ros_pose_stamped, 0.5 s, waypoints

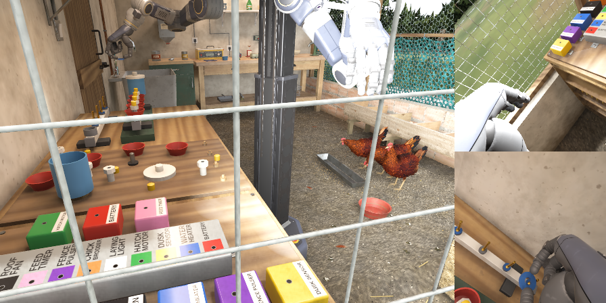R 414 -397 1123, 0 0 -100, 90 -45 0, 11, tips 17 28 107, 18 64 108, 6 45 64, -10 42 58, -22 41 52. L 323 554 1108, -1 0 -100, -77 -64 1, 96, tips 15 12 123, 21 -106 124, 4 -106 125, -13 -107 122, -28 -104 102. Base. Camera 979 831 1221, -64 -67 -38, -72 69 -2
right_pose: {position: {x: 0.4136, y: -0.3969, z: 1.1228}, orientation: {x: 0.850, y: 0.527, z: -0.002, w: 0.001}}
right_gripper: {position: 0.0107}
right_thumb: {thumb_x: 0.0172, thumb_y: 0.0284, thumb_z: 0.1072}
right_index: {index_x: 0.0179, index_y: 0.0635, index_z: 0.1081}
right_middle: {middle_x: 0.0062, middle_y: 0.0446, middle_z: 0.0642}
right_ring: {ring_x: -0.0103, ring_y: 0.0421, ring_z: 0.0577}
right_little: {little_x: -0.0217, little_y: 0.0411, little_z: 0.0521}
left_pose: {position: {x: 0.3235, y: 0.5543, z: 1.1080}, orientation: {x: 0.906, y: -0.424, z: -0.002, w: 0.002}}
left_gripper: {position: 0.0960}
left_thumb: {thumb_x: 0.0150, thumb_y: 0.0120, thumb_z: 0.1231}
left_index: {index_x: 0.0211, index_y: -0.1057, index_z: 0.1242}
left_middle: {middle_x: 0.0040, middle_y: -0.1062, middle_z: 0.1253}
left_ring: {ring_x: -0.0125, ring_y: -0.1069, ring_z: 0.1215}
left_little: {little_x: -0.0281, little_y: -0.1044, little_z: 0.1022}
base: {forward: 0.0000, left: 0.0000, turn_left: 0.000}

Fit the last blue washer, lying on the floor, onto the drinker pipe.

right_pose: {position: {x: 0.4113, y: -0.3996, z: 1.1228}, orientation: {x: 0.850, y: 0.527, z: -0.001, w: 0.000}}
right_gripper: {position: 0.0000}
right_thumb: {thumb_x: 0.0170, thumb_y: 0.0313, thumb_z: 0.1053}
right_index: {index_x: 0.0186, index_y: 0.0592, index_z: 0.1063}
right_middle: {middle_x: 0.0062, middle_y: 0.0447, middle_z: 0.0642}
right_ring: {ring_x: -0.0106, ring_y: 0.0415, ring_z: 0.0575}
right_little: {little_x: -0.0212, little_y: 0.0407, little_z: 0.0523}
left_pose: {position: {x: 0.3211, y: 0.5517, z: 1.1101}, orientation: {x: 0.906, y: -0.423, z: -0.001, w: 0.001}}
base: {forward: 0.0260, left: 0.0213, turn_left: -0.001}
